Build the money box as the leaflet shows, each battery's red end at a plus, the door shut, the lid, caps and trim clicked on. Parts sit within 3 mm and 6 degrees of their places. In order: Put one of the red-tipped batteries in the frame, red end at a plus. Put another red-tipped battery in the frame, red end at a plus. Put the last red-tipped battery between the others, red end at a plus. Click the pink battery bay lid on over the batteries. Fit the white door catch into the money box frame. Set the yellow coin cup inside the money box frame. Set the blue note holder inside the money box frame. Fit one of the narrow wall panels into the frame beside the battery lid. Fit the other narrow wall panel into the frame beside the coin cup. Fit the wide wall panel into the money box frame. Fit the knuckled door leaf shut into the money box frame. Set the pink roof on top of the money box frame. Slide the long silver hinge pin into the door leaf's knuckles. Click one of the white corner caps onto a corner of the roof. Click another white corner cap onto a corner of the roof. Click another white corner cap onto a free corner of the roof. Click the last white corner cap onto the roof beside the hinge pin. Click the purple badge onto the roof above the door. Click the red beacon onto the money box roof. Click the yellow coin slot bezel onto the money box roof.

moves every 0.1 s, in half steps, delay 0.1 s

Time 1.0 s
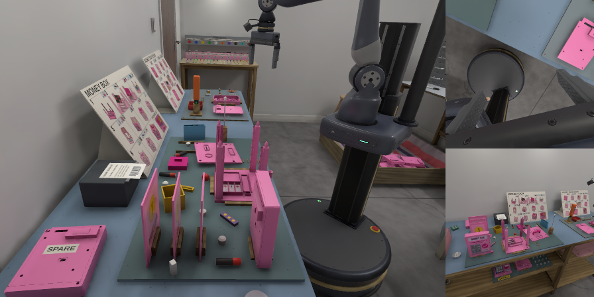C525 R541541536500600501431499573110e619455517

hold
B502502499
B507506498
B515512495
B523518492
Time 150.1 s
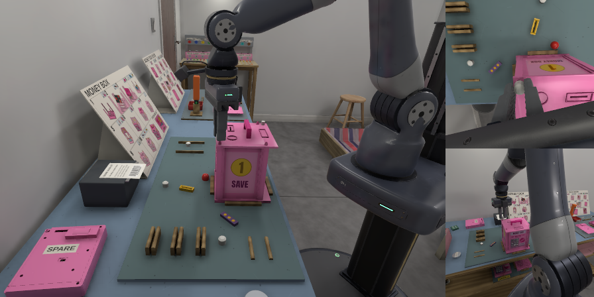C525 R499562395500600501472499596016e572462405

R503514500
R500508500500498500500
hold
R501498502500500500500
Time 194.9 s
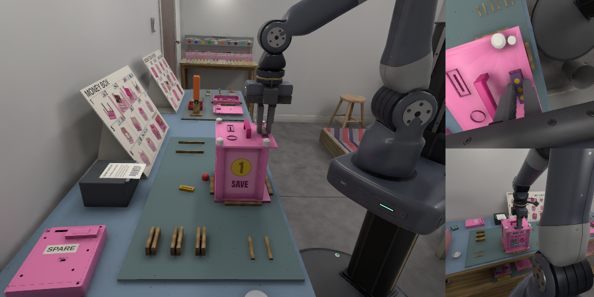C525 R528565414500600500600500503014e594454412

hold
hold
R500498500
R502486499
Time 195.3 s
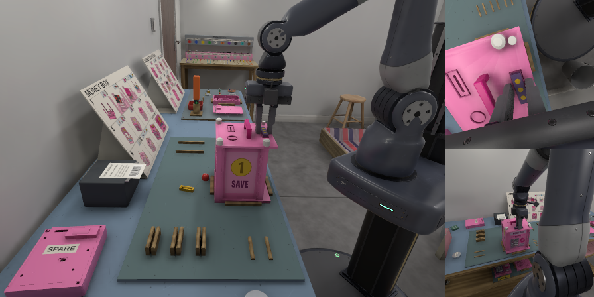C525 R528565414500600500600500503020e594454412

R502476499
R500480500
hold
R500500500
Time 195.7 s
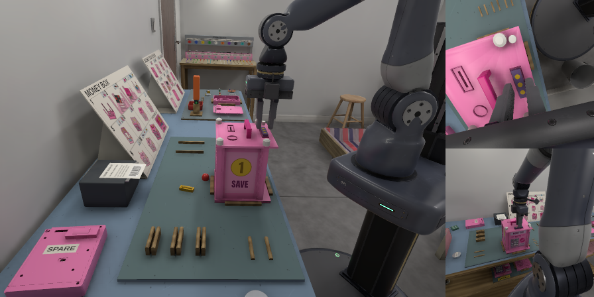C525 R528561414500600500600500503020e597454412

R500500500500500500487
hold
hold
hold
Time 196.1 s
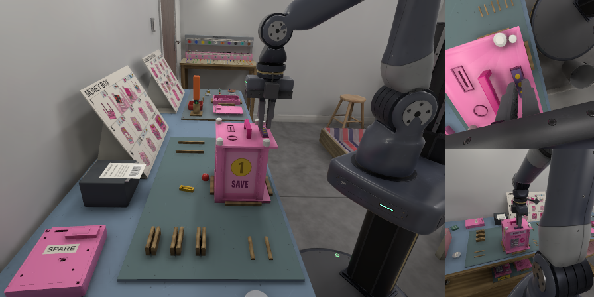C525 R528561414500600500600500503005e597454412

R500502500
R500508500
R501516502
R501518502
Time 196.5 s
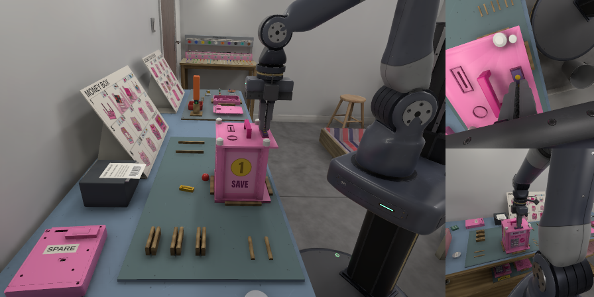C525 R528563414500600500600500503004e596454412

R500520500
R500528500
R500532500
R500534500
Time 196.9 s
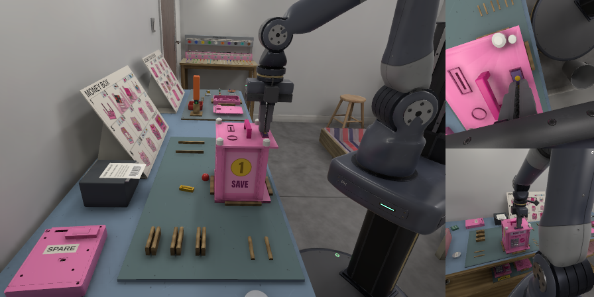C525 R528564414499600500600501503004e595454412

hold
hold
R500506500
R498476501500496497500
R482440503494482499500
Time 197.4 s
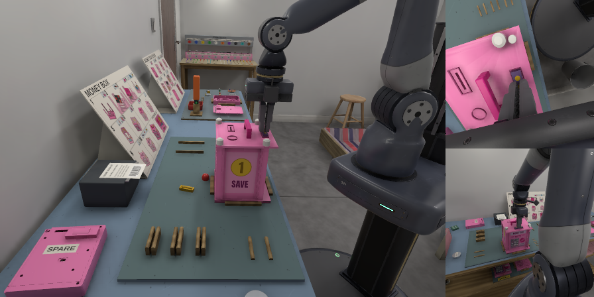C525 R528563414500600500600500503004e595454412

R464422505487468500532
R446448509482452496500
R433480508480440493500
R430500511478436491500
